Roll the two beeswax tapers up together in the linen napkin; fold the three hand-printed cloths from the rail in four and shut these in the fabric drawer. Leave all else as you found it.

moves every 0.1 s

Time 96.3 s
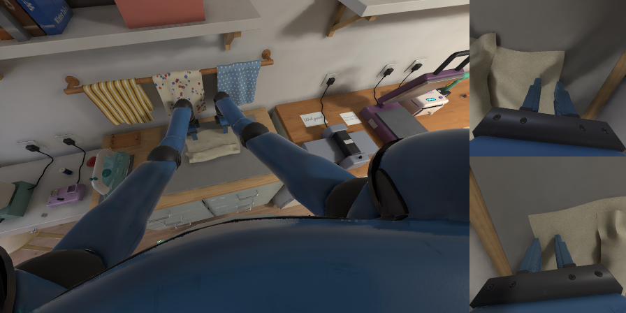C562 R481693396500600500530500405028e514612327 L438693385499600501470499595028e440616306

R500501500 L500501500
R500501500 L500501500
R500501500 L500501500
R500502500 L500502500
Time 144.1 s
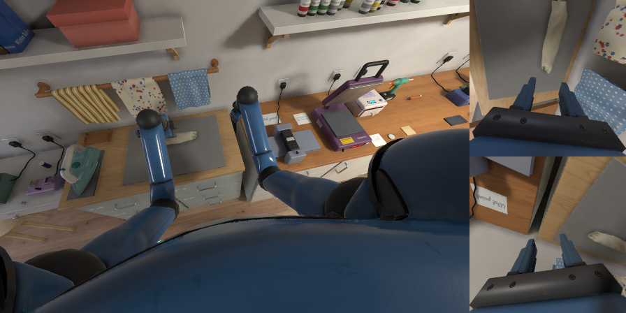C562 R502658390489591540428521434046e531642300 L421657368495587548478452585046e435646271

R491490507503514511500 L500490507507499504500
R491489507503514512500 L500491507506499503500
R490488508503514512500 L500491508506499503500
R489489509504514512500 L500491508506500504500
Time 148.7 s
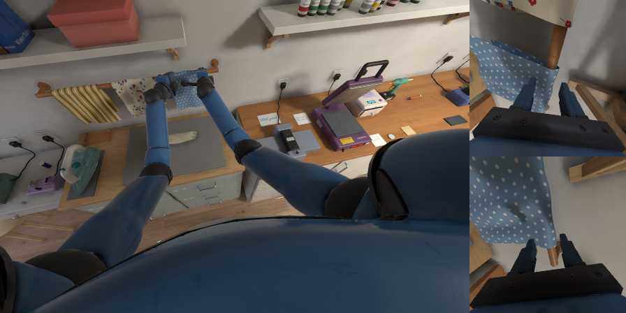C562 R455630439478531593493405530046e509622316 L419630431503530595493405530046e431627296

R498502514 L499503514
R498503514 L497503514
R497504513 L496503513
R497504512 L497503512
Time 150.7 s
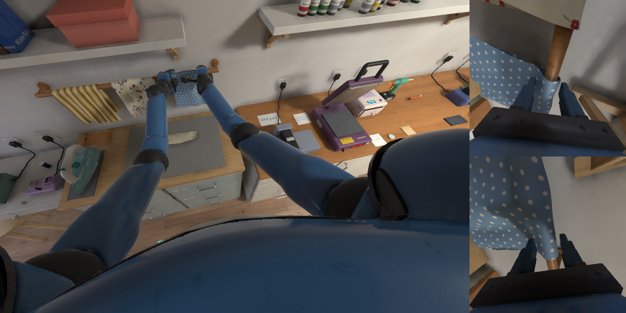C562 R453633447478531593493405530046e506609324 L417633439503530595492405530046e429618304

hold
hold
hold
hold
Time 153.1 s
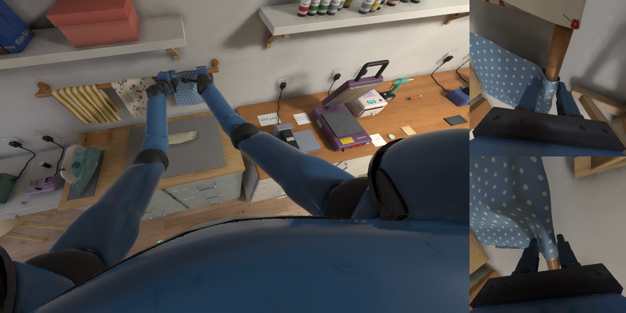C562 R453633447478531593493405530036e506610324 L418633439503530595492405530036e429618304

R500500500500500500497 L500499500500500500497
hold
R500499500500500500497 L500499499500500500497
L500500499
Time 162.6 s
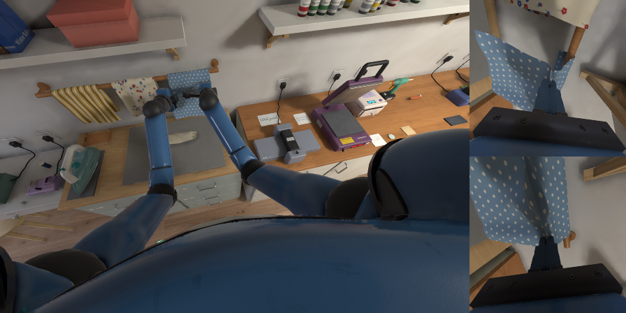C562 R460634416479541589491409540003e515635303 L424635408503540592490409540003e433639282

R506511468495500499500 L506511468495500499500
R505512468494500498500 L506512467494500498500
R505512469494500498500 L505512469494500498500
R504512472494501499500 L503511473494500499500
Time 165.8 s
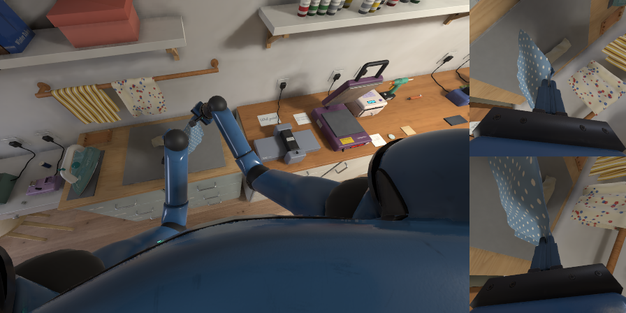C562 R445655385441572536433431529003e520639300 L428655351463578551425443533003e443652254

R487504491500488497500 L501504485499489494500
R487505491500488496500 L502505485500489494500
R487504490501488496500 L502505485500488494500
R487503489501489497500 L501504485499488494500
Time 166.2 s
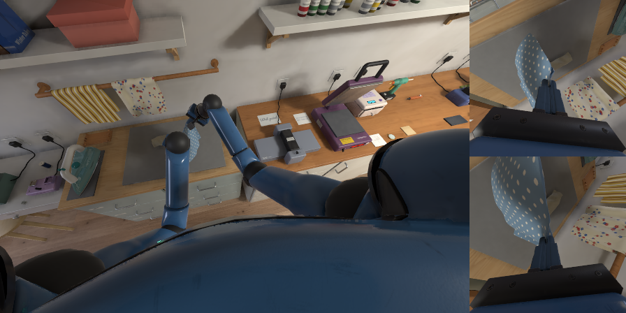C562 R440657381440575526426435517003e517637302 L428657345462581545417449521003e444653252

R486504489501489497500 L501504485500489494500
R486504490501488496500 L501504486501489494500
R486504489501488496500 L501504487501489493500
R486504488502489496500 L501504487501489493500
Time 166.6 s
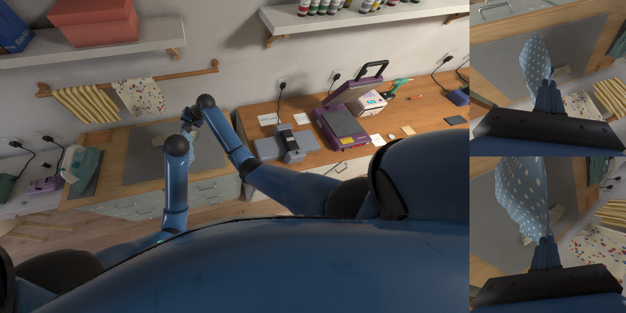C562 R432659376440579515420439500003e513634304 L429659338463585539409459504003e443653250

R485504488502489496500 L501504487501489493500
R485504487502489497500 L501504487501489493500
R485503487502489497500 L500503487502489493500
R486503487502489496500 L500503488503489494500
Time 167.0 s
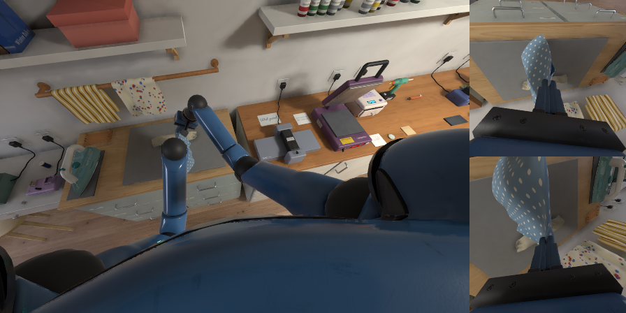C562 R426661371442581509419443486003e509631304 L429661333466587535406468489003e443654246

R487503488502490497500 L501503489502490494500
R489502490502491497500 L500503491502492495500
R492502492502493498500 L500502494502494496500
R494501494501495499500 L500501496501496497500
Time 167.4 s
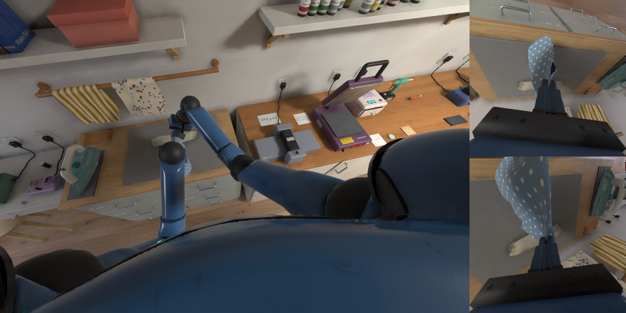C562 R422662366445583504419448474003e505629305 L429662330468589534406475476003e443654243

R497500497 L500500497
hold
hold
hold
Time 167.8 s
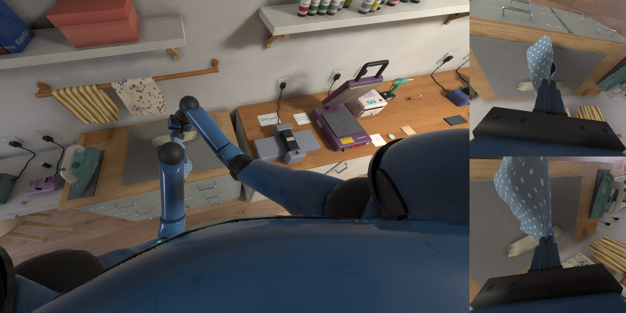C562 R421662365445584502419448472003e504628305 L429662329469589533406477474003e442654243

hold
R500500500
hold
L501499500501499500500
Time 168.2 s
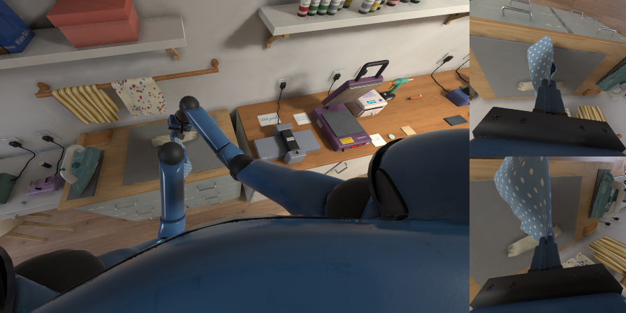C562 R421662366445584502419448472003e504628305 L429662329469589533406477475003e442654243

hold
L500500500500500500500
hold
hold
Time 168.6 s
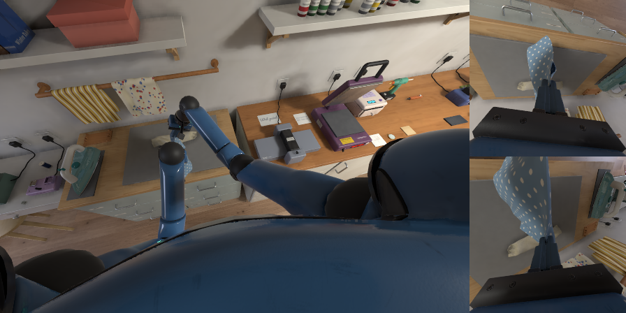C562 R421662366445584502419448472003e504628305 L429662329469589534406477474003e442654243

hold
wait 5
R503504500 L503504499
R507509500500501500500 L507509499500500501500
R511513501499501500500 L510513500499501501500
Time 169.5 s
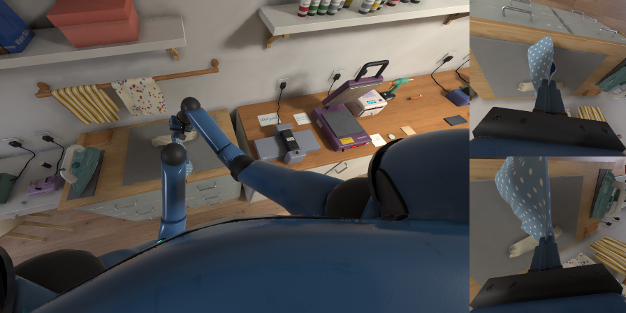C562 R422664366445584502419448472003e506630304 L430664329468589534406476474003e443654242

R513516502499501500500 L511516501
R515518502498501500500 L513519501499501500500
R516519502498501500500 L515519502499502499500
R517519503499501500500 L516518502499502499500
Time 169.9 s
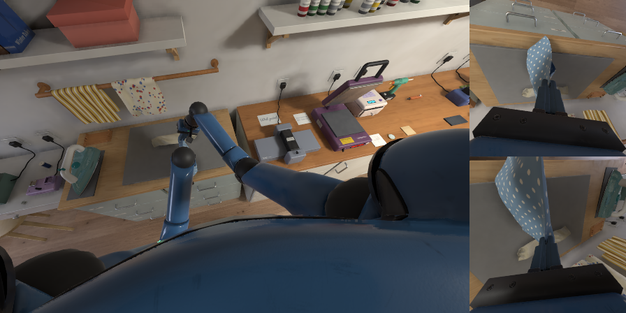C562 R428672367445584501419447475003e510633303 L436672330469589533406475476003e443655239

R518519503499501499500 L516519502498501499500
R519518504499501499500 L517519503
R519518504499501500500 L518518504499501499500
R519517504498501500500 L518517503499501499500
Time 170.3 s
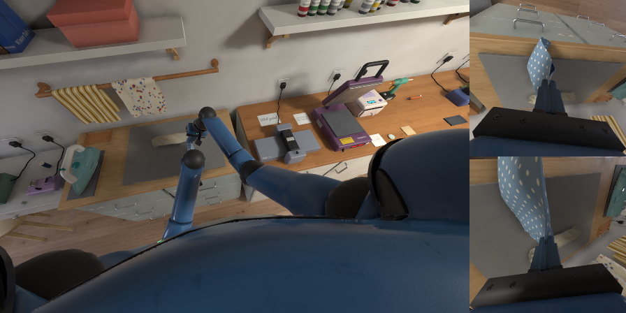C562 R437681368446584501418447477003e514636303 L444681331470590531405476478003e444655240

R520517503498501499500 L519517503499501499500
R520517503 L519518504498501499500
R519517504499501500500 L518518504
R519517504498501500500 L519518503499501498500
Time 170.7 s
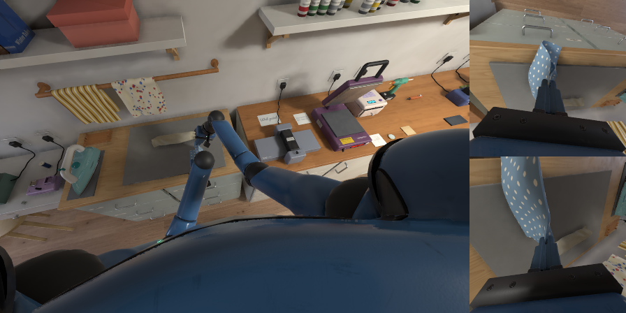C562 R445688370446584499418447480003e519638302 L452689333471591529405476480003e445654242

R519517504 L519518503499500498500
R518517503499500499500 L518517504499500499500
R518517503498500499500 L518517504498500499500
R519517504 L519518503
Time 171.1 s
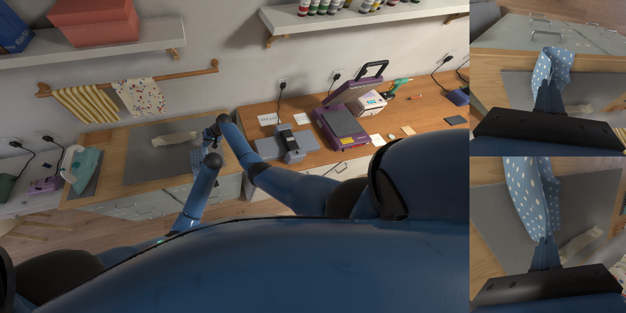C562 R454696371447585497417447481003e522638303 L460697335472592527405477480003e447654245

R519517504499500500500 L519518504499500499500
R519517504498500499500 L519518504499501498500
R518516504 L518517504499501498500
R516514503499500500500 L516515503499500499500
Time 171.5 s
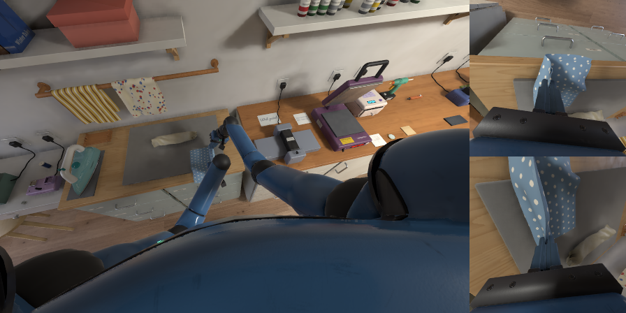C562 R461703373447585495417447483003e525638305 L468705336474593526404478481003e450653249

R515512503499500500500 L514513502499500499500
R511508503 L511510502499500499500
R507505501 L508507501
R504503500
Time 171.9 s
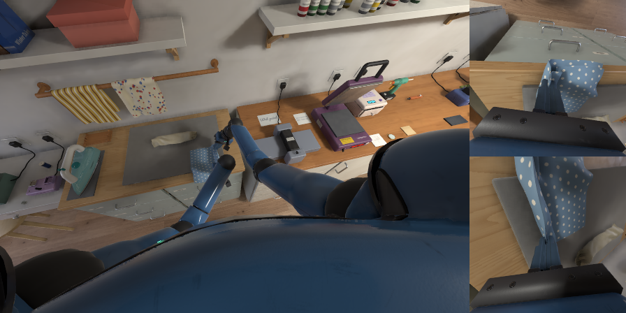C562 R467708374447585494417447483003e527638306 L474710337474594524404479482003e452652252

hold
hold
L500500500
hold
hold
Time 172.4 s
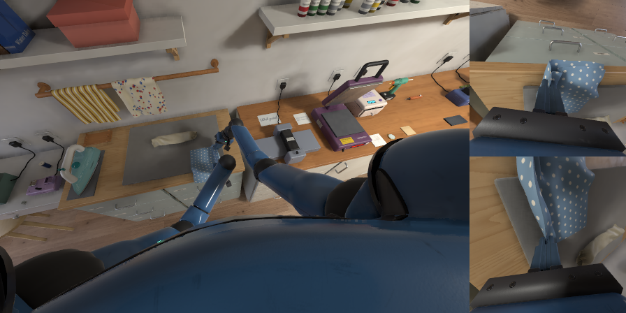C562 R468708374447585494417447483003e527638306 L474711337475594524404479482003e452652252

R503501501499500501500 L504500500499500499500
R506502502498500502500 L507501500499501498500
R509502503498500502500 L510503501499501498500
R512503503499500503500 L513504502499500498500
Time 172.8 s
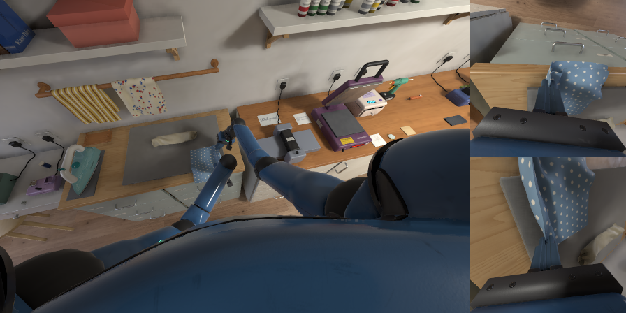C562 R470709375445583492418445484003e528637308 L477711338477594523403481483003e453652254

R514503503499500504500 L515504503499500498500
R516504503498500504500 L516504503499500497500
R516503504498500504500 L516504503
R516503504499500503500 L516503504500500498500
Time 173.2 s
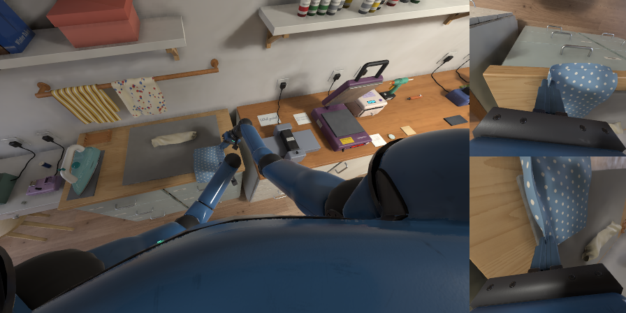C562 R476711376441580490421440485003e532636311 L483713339479595522403483482003e456650257

R515503504499500502500 L514503503500500498500
R512502503499500502500 L512502502499500498500
R509501502499500502500 L509502501499500498500
R506501501 L507501501
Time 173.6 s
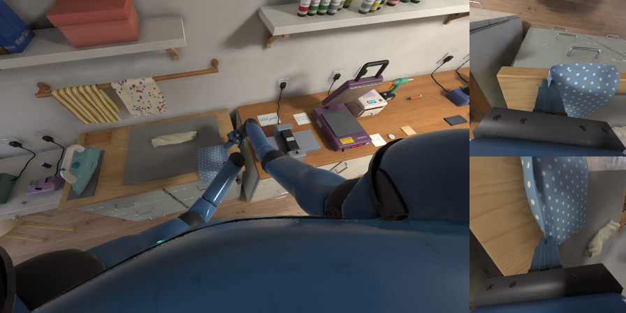C562 R482712378437577489424436486003e534634313 L489715340482596521403486483003e458649260

R503500501
hold
hold
hold
L500500500
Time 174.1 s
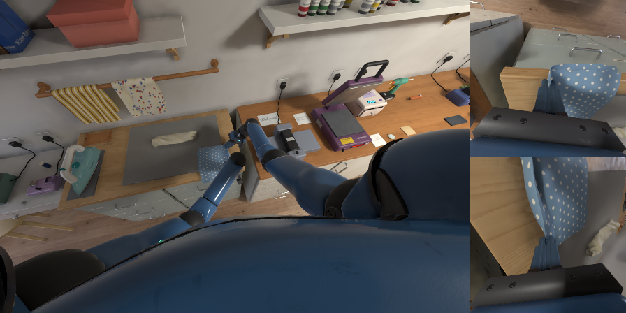C562 R483712378437577488424436486003e535634314 L490715341482596521403486483003e459649260

R500500500500500501500
R502501500500500502500 L501501500500500501500
R503503500500501503500 L502502500500500503500
R503504501499501504500 L503502500499500504500
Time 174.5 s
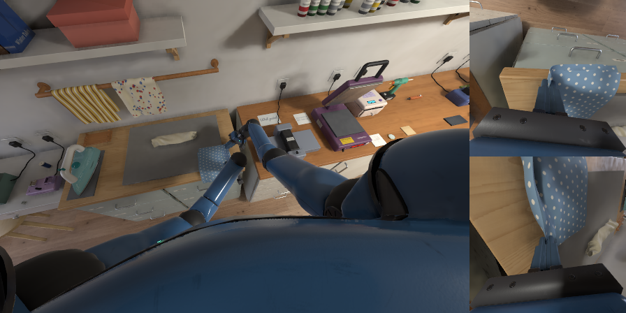C562 R484713378436576488425435487003e535633315 L490715341481596521403485483003e460648261

R503504502499500504500 L504502500499500504500
R503503502500500504500 L503503501499500504500
R503503500500500503500 L503503500499500504500
R503502500500500503500 L503502500499500504500
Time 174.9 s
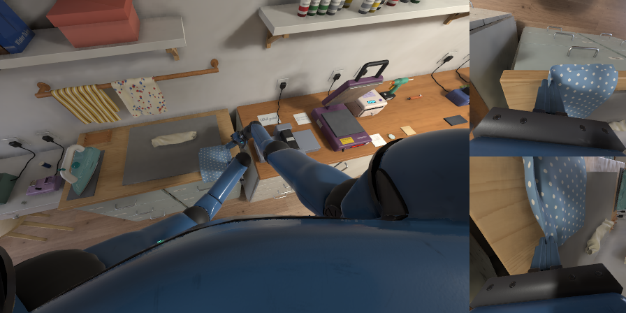C562 R485715378431572488430430487003e536628320 L491716341475595520404478483003e463646264

R502501500 L503502500499500504500
R502501499499501501500e500489511 L502502500499500503500
L501502500
R500500501500500500500 L500502500500500500500
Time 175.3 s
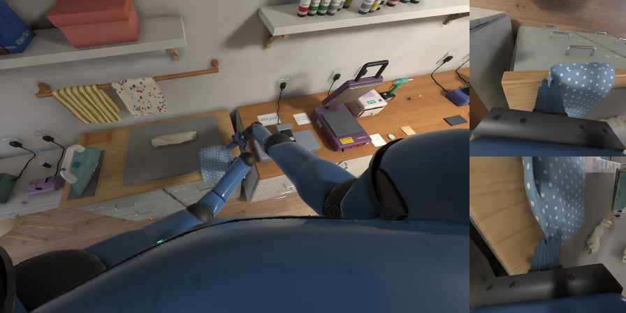C562 R486715379429570488431428488003e536624325 L493717342470593519405473483003e466645267

hold
hold
hold
Re500497503 L500500500
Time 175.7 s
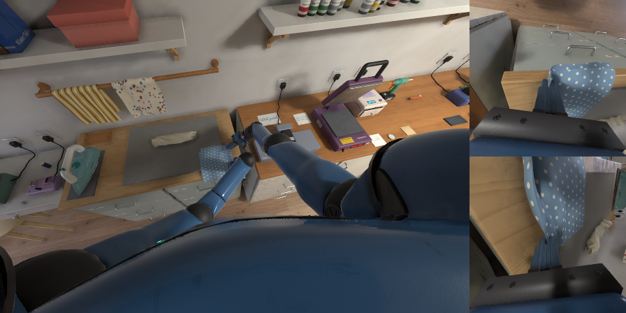C562 R486715379429570488431428488003e536624325 L493717342469593519405472483003e466645266

hold
R500499500
hold
hold
Re499492507 L500500500
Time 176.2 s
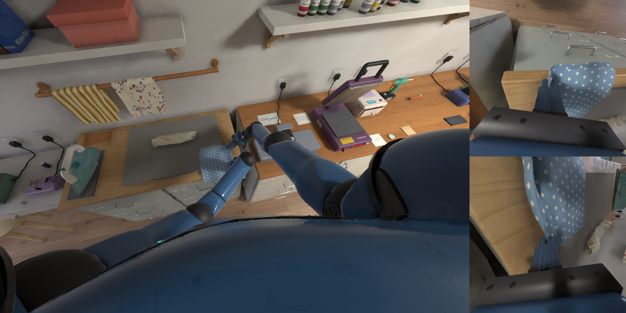C562 R486715378429570487431428488003e536623325 L493716342470593519405473483003e466645266

hold
L500500500
hold
R500500500500500500511 L500500500500500500513
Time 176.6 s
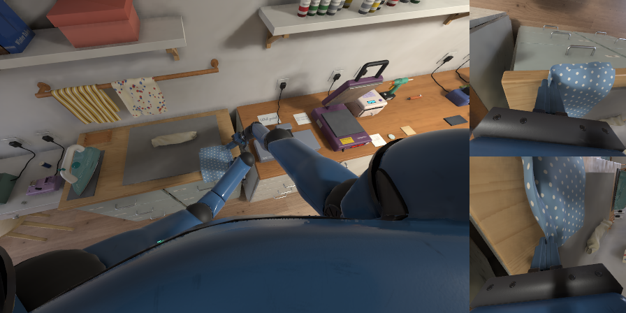C562 R486715378429570488431428488003e536620327 L493717342470593519405473483003e466645266

hold
hold
hold
hold
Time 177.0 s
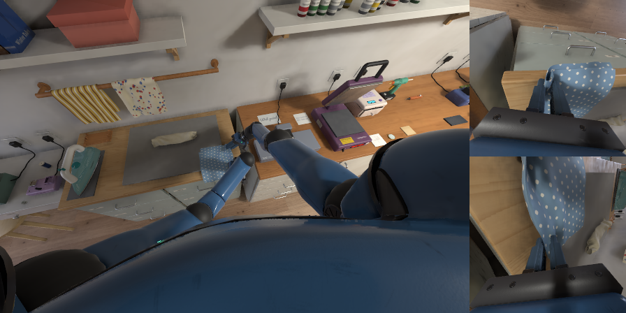C562 R486715378429570488431428488014e536621327 L493717342470593519405473483016e466645266

hold
hold
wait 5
R500499500e500497503
Re499496503
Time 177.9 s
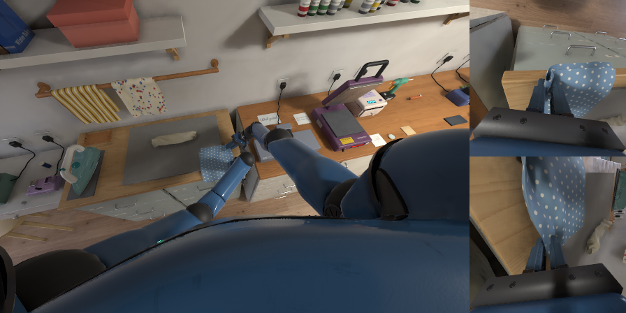C562 R486715378429570488431428488014e536620327 L493716342470593519405473483016e466645266

hold
hold
R503498501e504519485 L505500500
R508495501e509536469 L511500501
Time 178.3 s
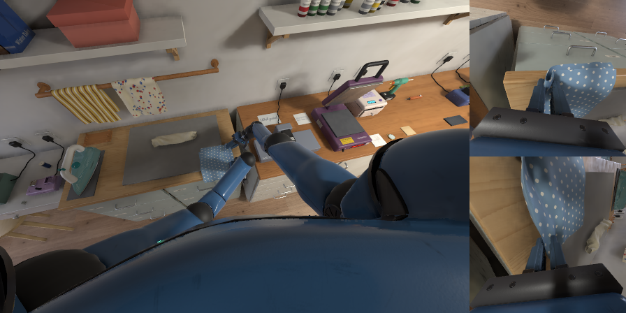C562 R487715379430570488431428488014e537623325 L494717342470593519405473483016e467644267

R512492497e510533470 L514497502
R512489496e508523476 L514494502
R510488496503498497500 L510493501502502499500
R507489495505496493500 L505493500503504498500
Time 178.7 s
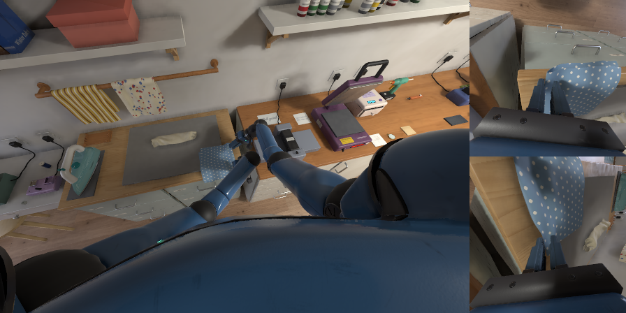C562 R491710377432573489429431484014e539635312 L499714342471593521405474485016e469643268

R505489492507496490500 L500491498504506497500
R505488491508495488500 L498490495505507497500
R506488489508495487500 L496489493505507497500
R506487489508495488500 L494488491505507497500
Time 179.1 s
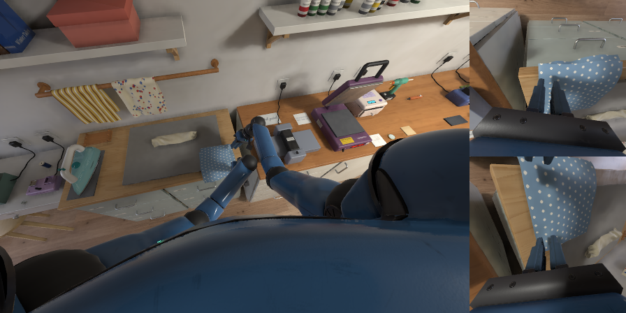C562 R495705373448585494419448472014e539643301 L498710340478593531402479493016e464648260

R506489489508495489500 L491489490505506497500
R506490490507496490500 L489490490504505498500
R504492491505497492500 L490492492503504498500
R502494494503498495500 L492494494502503499500
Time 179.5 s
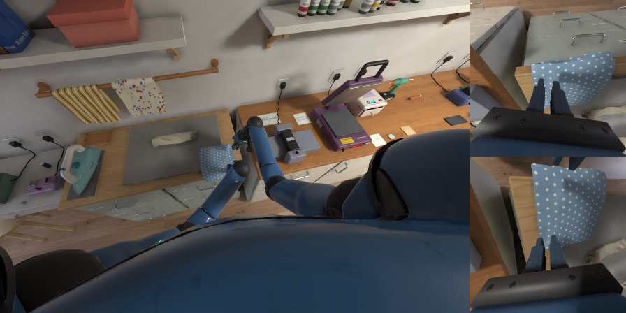C562 R497701370459591500415462464014e538647292 L494706337484591537402483499016e456652251

L495497496
R500500500500499499500 L498499499
R501500500 L500500501500500500500
hold
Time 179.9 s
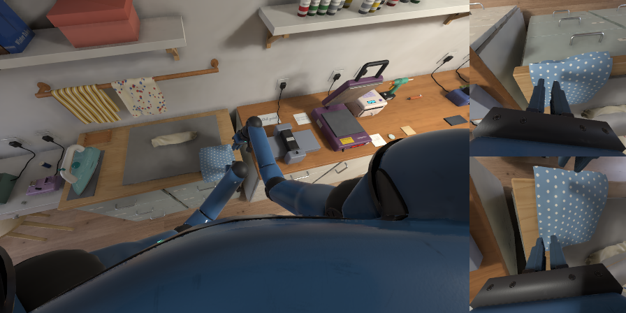C562 R497700369462592500415465462014e538648291 L493705336484591538401483500016e454652249

hold
L500499499
R500499497502499499540 L498499498501501500540
R502500492504497498540 L494500495502503502540
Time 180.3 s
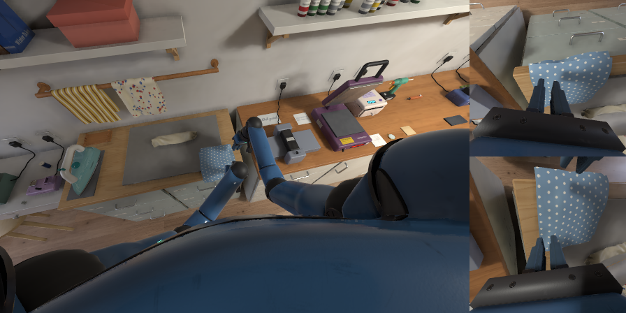C562 R497700368463593501415466460014e538648290 L492705335484591539402483501016e454652248

R504500487507494496540 L489500492503505504540
R506500482509492494540 L486499489503507505540
R506500478511491493540 L483499487504508506540
R507500476512490492540 L482499486505509507540
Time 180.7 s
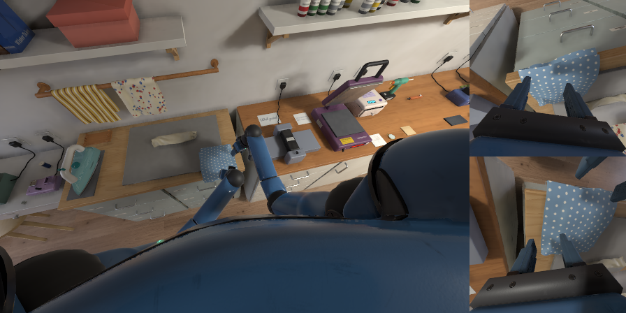C562 R500700360471595511418481446054e540652279 L486705330482587546404474511072e449654241

R507499476512490491540 L482500487505510507500
R507499478513490491529 L482500488505510507500
R506500480513489491500 L483500488505509507500
R505500481513489491500 L484500489505509507500
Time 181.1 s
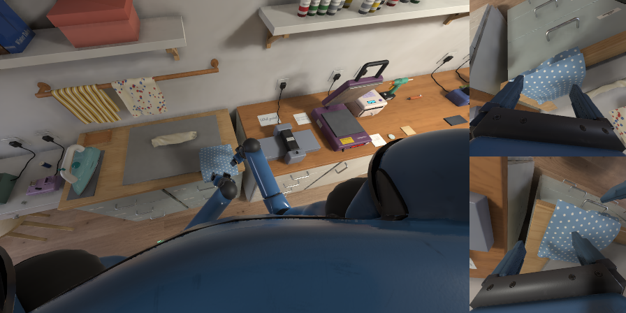C562 R503700350481595526427505431090e544655263 L478705325480581555410463522090e441655231

R505500482513489492500 L485500491505510507500
R505500483512489492500 L486500492505510507500
R505499484512490491500 L487500492505509507500
R504499486513490491500 L488500493505509507500
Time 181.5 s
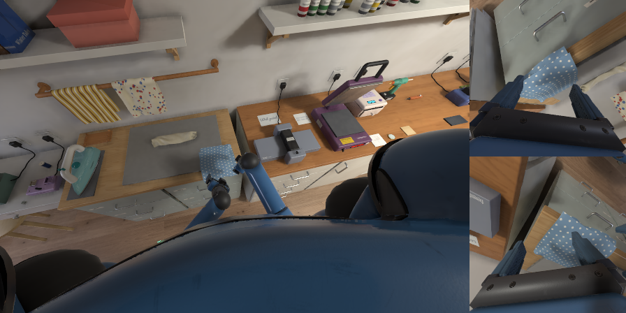C562 R505699343488590542442528424090e550655250 L472705321481574564419451532090e434654222

R503499487513489492500 L489500495505510508500
R502499489513489492500 L491500496505510508500
R501499491513490492500 L492501497505509508500
R501500493514491492500 L492501499505508509500
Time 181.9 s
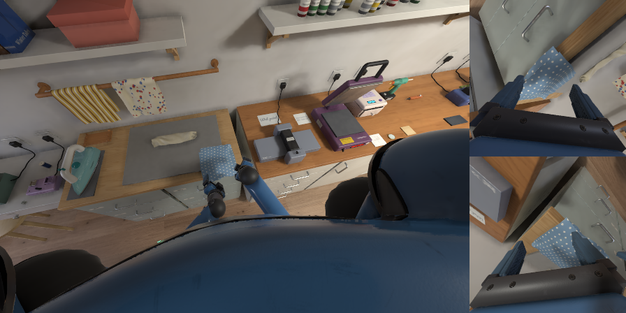C562 R506699339491582556457547423090e558653241 L468705320482568571429441539090e429653216

R499502494515491493500 L492502500506507510500
R497506494515492494500 L493505501507506512500
R494511494516493494500 L493508501508506513500
R492515493516493494500 L493509501508506513500
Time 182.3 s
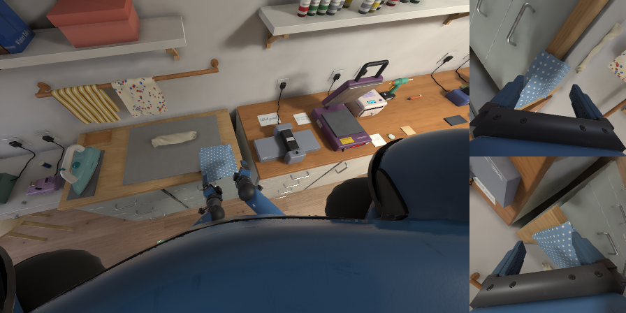C562 R504702335491566575475571434090e566651237 L464708320478555581448423538090e427652215

R490517493516493494500 L493511501508506513500
R489519493516493493500 L494512501508505513500
R489519494516492493500 L494512502507505514500
R489519495516492494500 L495512502507506514500
